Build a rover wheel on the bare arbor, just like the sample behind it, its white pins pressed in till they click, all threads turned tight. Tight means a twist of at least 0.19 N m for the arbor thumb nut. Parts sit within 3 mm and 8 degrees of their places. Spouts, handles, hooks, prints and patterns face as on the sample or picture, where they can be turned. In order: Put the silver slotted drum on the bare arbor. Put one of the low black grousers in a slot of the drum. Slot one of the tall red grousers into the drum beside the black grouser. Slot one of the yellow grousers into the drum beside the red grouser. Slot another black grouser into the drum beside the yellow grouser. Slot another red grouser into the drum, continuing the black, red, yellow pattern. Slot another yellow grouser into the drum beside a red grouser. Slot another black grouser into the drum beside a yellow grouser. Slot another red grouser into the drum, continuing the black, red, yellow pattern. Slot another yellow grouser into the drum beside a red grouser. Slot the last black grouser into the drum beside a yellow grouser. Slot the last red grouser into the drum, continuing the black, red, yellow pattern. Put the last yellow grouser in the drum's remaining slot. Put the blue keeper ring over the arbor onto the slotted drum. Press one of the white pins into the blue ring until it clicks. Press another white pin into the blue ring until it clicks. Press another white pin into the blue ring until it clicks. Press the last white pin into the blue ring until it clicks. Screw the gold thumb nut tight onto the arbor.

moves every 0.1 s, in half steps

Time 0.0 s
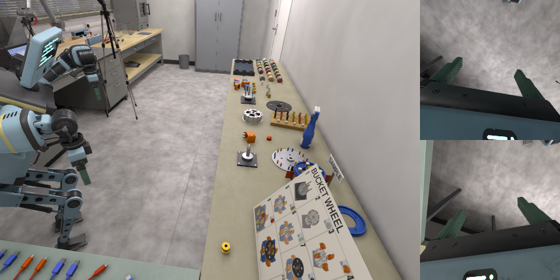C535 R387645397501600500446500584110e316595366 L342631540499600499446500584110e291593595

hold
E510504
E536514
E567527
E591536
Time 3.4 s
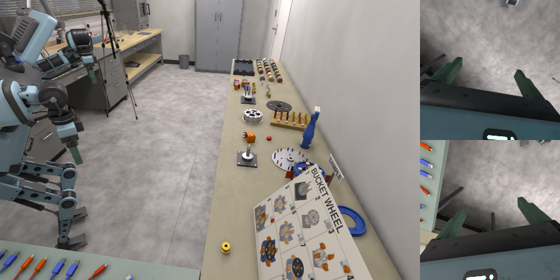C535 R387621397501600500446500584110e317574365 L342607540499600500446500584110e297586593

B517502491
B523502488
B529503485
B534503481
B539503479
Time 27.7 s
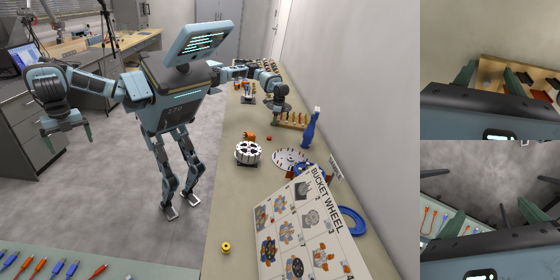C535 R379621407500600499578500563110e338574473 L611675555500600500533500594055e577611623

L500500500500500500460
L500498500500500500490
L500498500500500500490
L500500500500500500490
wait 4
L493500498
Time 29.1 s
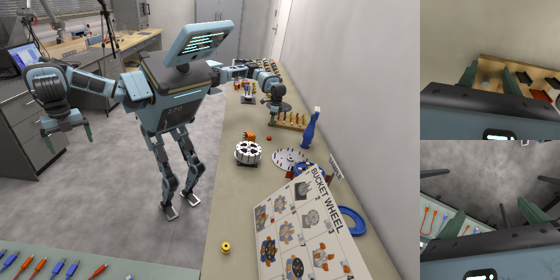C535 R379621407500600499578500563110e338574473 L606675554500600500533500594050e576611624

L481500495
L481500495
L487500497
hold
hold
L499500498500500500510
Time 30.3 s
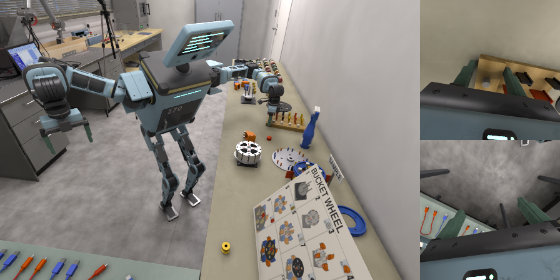C535 R379621407500600499578500563110e338574473 L603675553500600500533500594060e576611624

L501436502500504500500
L502416509500526500500
L504416517500552500464
L508446525500578500500
L511482529502596499500
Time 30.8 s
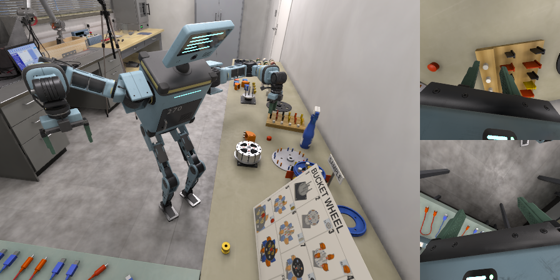C535 R379621406500600499578500563110e338574473 L604656557500600499571500570036e574610627

L513500531503604500500
L511502532503606500500
Re500500500 L511504532500606500500e486510517
L510508531500604500500
L509526524502580499500
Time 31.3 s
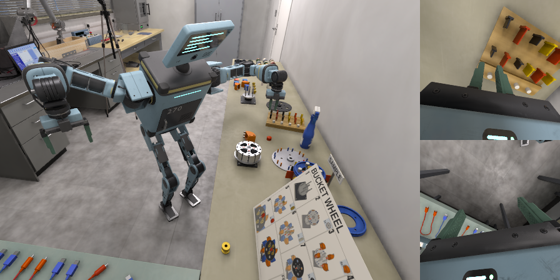C535 R379621407500600499578500563110e338574473 L608658565500600499598500481024e570611632

L506550513502546499500
L502544506500520500500
hold
L500502500500502500500
hold
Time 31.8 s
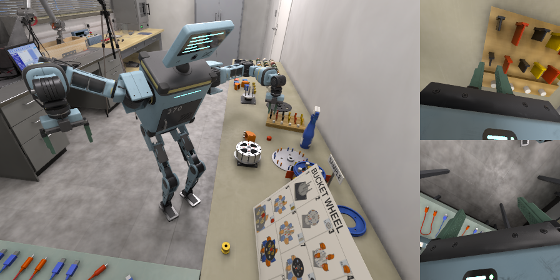C535 R379621407500600499578500563110e338574473 L608665567499600500594500467024e569611633

hold
L500510497
L499522496
L497528497
L499526498
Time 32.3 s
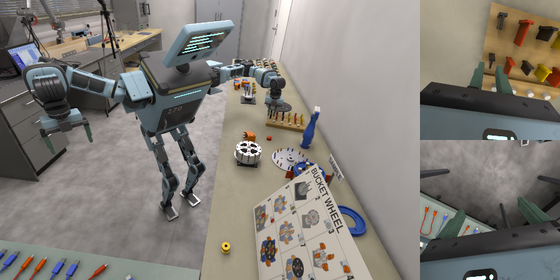C535 R379621406500600499578500563110e338574473 L608669566499600500594501467024e569611633

L500518500
L500508500
hold
hold
L500500500500500500476
hold
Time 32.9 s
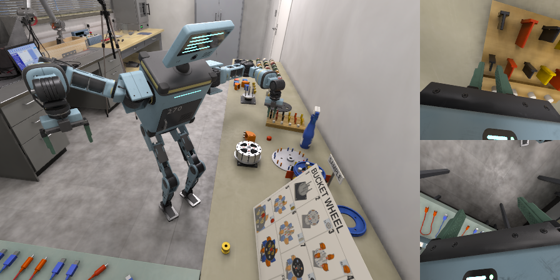C535 R379621407500600499578500563110e338574473 L608671566499600500594501467020e569611633

hold
hold
hold
hold
L500472500
L499440498
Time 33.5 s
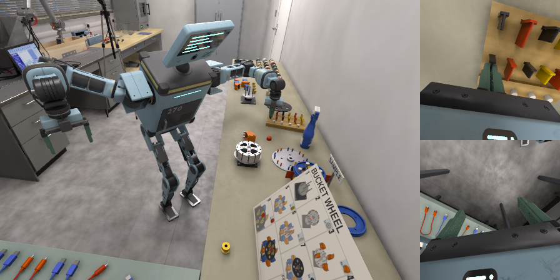C535 R379621407500600499578500563110e338574473 L608669566500600500594500467003e569611633

L491410486
L480398467500502500500
L465416436500504500500
L449448407500508500500
L438476390501510502500
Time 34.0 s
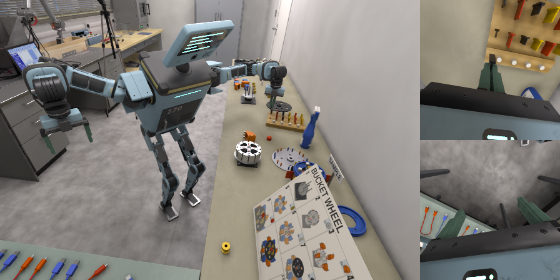C535 R379621407500600499578500563110e338574473 L600647553500600500593500464003e576608624

Re500500500 L436494385501508502500e551482414
L436502385500508500500e547478406
L437500386499510498500e541478399
L434502386498510501500e535480388
L436500384498510501500e528482383
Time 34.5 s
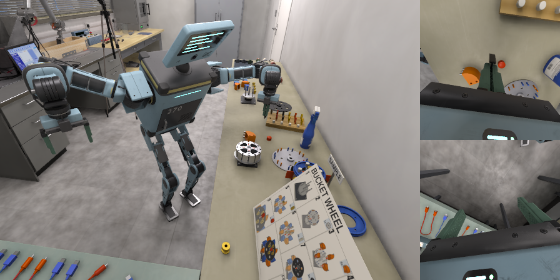C535 R379621407500600499578500563110e338574473 L583647522500600501590500456003e588603597

L437498383498510501500e519482378
L436500384498508501500e508484371
L436500384500508500500e499486376
L436500384499510498500e487488371
L436500384497510500500e476492374
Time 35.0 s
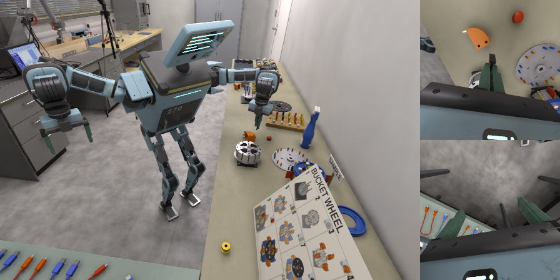C535 R379621406500600499578500563110e338574473 L565647490500600501586500449003e589599562

L436500384498510501500e466494377
L437498386498510501500e456494381
L435500387499508498500e447494386
L437504389499508498500e438498390
L442510395498508501500e433504400
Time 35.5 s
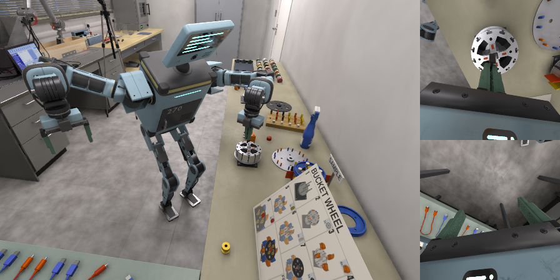C535 R379621406500600499578500563110e338574473 L547647459500600501581500442003e576597530

L459526422498506501500
L479534455499504498500
L493524482
hold
hold
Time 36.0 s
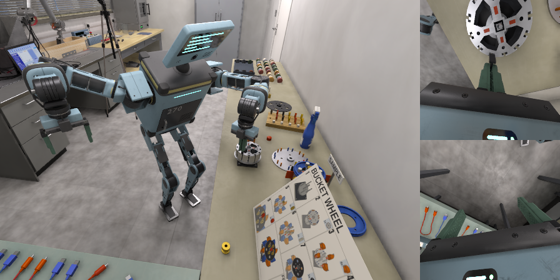C535 R379621407500600499578500563110e338574473 L541652447500600501579500439003e568600519

L501500502
hold
L500504500
L499506498
L499508498
L499508498
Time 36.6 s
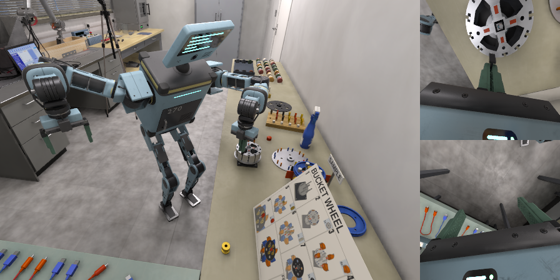C535 R379621406500600499578500563110e338574473 L541654447500600501579500439003e568601519

L500510500
L500510500
L500512500
L500512500
L500510500
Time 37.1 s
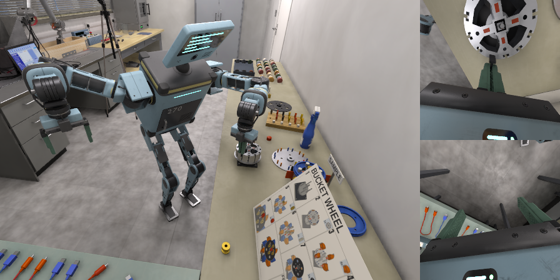C535 R379621407500600499578500563110e338574473 L541656447500600501579500439003e568603519

L500510500
L500510500
L500510500
L500510500
L501512502
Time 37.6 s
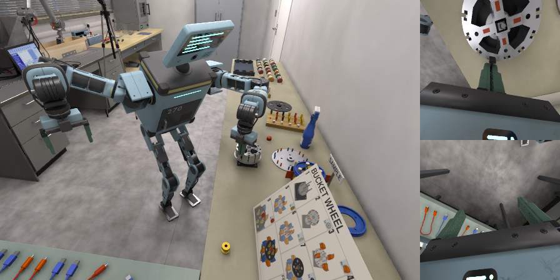C535 R379621407500600499578500563110e338574473 L541659447500600501579500439003e568604519

L500512500
L500510500
L500510500
L500512500
L500512500
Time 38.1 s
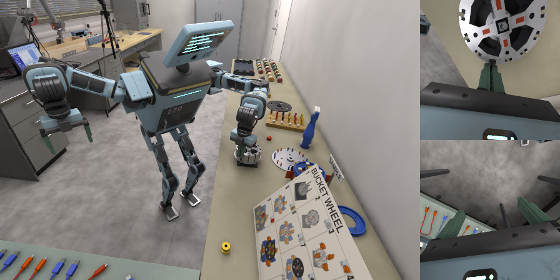C535 R379621407500600499578500563110e338574473 L541662447500600501579500439003e569606519

L500510500
L500510500
L500510500
hold
hold
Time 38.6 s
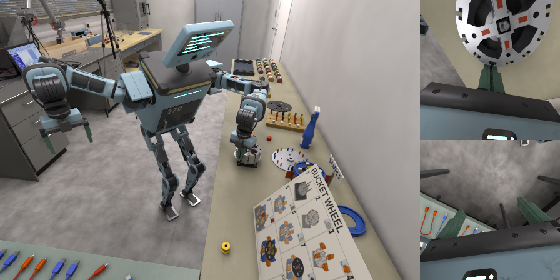C535 R379621407500600499578500563110e338574473 L541665447500600501579500439003e569607519

L500502500498500501510
hold
hold
hold
hold
hold
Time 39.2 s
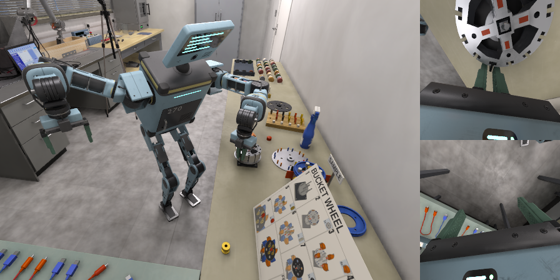C535 R379621406500600499578500563110e338574473 L541665447500600500579500439013e569607519

L501472502e499478498
L506446508
L527438540500498500500
L548446574502494499511
L565466597500492500500e562480591
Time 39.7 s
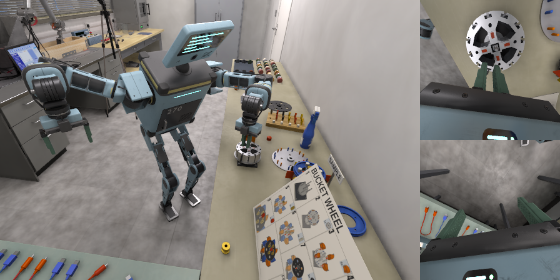C535 R379621406500600499578500563110e338574473 L548652458500600500581500441021e575601527

L569488606500492500500e562492607
L573500611500492500500e557504616
L573500611500490500500e547506620
L572504612503490500500e536504618
L572500609503492500500
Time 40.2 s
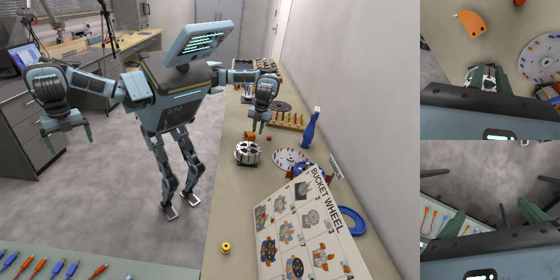C535 R379621407500600499578500563110e338574473 L568652488500600500586500448024e589601559

L572500609500492500500
L573500611500490500500
L573500611503490500500
L572500609503490500500e489508615
L572502609500492500500e478508612
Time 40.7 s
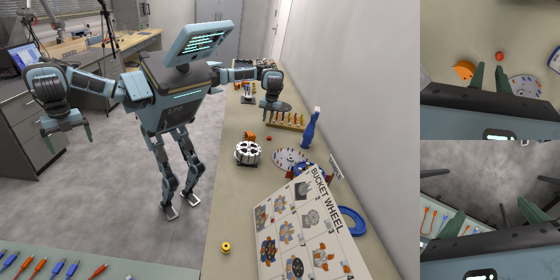C535 R379621406500600499578500563110e338574473 L588652518500600500590500456024e590604592

L570500610500492500500e472510604
L570500610502490499500
L572500609502490499500
L572502609503492500500
L569504606500492500500
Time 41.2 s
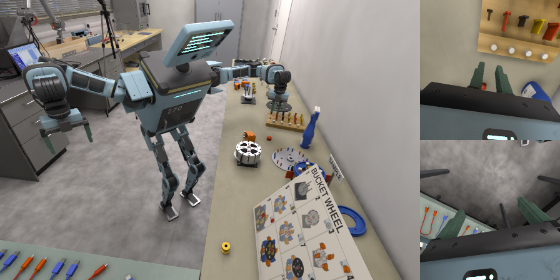C535 R379621407500600499578500563110e338574473 L607652548499600500593500463024e580608617

L565526597500492500500
L556550583502492499500
L535560552
L514554520
L503532503500500500500
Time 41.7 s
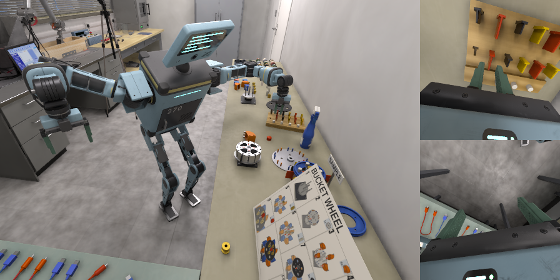C535 R379621407500600499578500563110e338574473 L617664563500600500595500467024e574610627

L500512500
hold
hold
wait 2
L500498497
hold
